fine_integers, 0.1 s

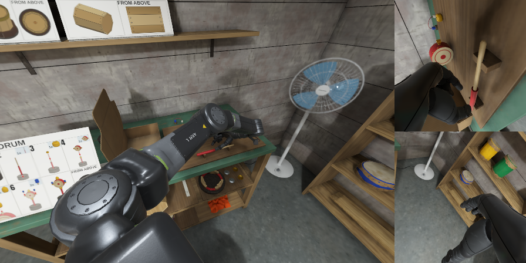R 419 -196 277, 0 0 -100, 100 0 0, 96, tips 15 -12 123, 21 106 124, 4 106 125, -13 107 122, -28 104 102. L 488 406 66, -80 23 -56, -38 -91 17, 19, tips 15 -23 124, 15 -71 125, 6 -43 74, -10 -40 66, -22 -39 59. Base. Head 48 38. Camera 62 64 603, 51 59 -63, 74 -67 -2
41946,-19621,27713,-22196,-22203,27,9600,1494,-1205,12306,2112,10564,12424,394,10632,12533,-1255,10668,12163,-2815,10435,10223,48799,40627,6574,-26567,6629,14613,1900,1507,-2309,12448,1500,-7072,12538,626,-4347,7398,-989,-4022,6608,-2171,-3940,5927,0,0,0,8372,6631

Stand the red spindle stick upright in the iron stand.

41942,-19613,27715,-22203,-22210,19,9600,1492,-1200,12307,2112,10562,12425,393,10631,12533,-1256,10666,12164,-2815,10434,10224,48826,40678,6472,-26568,6631,14614,1940,1519,-2275,12454,1474,-7100,12539,613,-4376,7328,-993,-4024,6616,-2115,-3914,5848,7,3,0,8357,6633
